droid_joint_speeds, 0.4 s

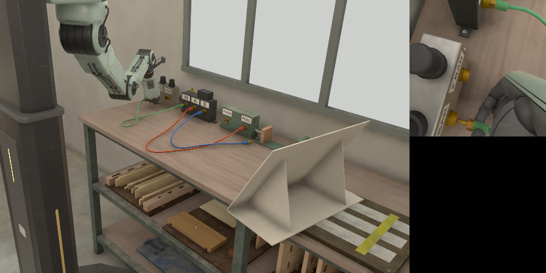R joints -37 46 59 0 -89 147, 696 464 41, 37 68 -63, -12 -64 -76, 2, tips 21 40 128, 24 67 131, 8 54 75, -14 52 67. Torso joints 585. Base. Camera -524 -1090 694, 66 63 -40, 70 -71 5

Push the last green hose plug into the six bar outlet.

[0.01, 0.04, -0.09, -0.01, 0.07, -0.04, 1.00, 0.000, 0.000, 0.000, 0.000, 0.000, 0.000, 0.000, 0.000, 0.000, 0.000, 0.000, 0.000, 0.000, 0.000, 0.000, 0.000]
